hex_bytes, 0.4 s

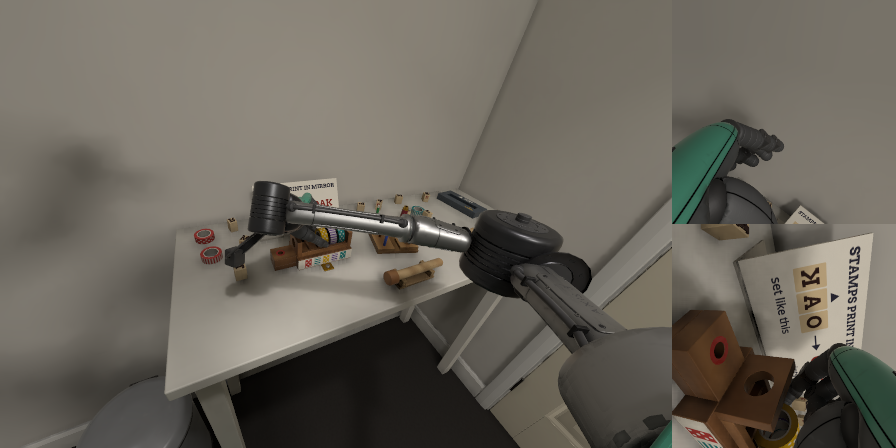R -6 329 442, 63 71 31, -44 0 90, 26, tips 14 17 124, 15 72 126, 6 45 63, -10 43 56, -22 42 51. L -214 -28 185, 48 32 82, 87 -9 -48, 96, tips 15 12 123, 21 -106 124, 4 -106 125, -13 -107 122, -28 -104 102. Base. Head -25 21. Camera 385, 6 55 83, 99 -11 0

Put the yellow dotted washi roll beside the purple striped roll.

7A08007A07F87D980996A7FD76D8027FE8AD8048007F384E8017F081B7FB800828800800800800800800000800800800800800800800800800800800800800800800800800800800800
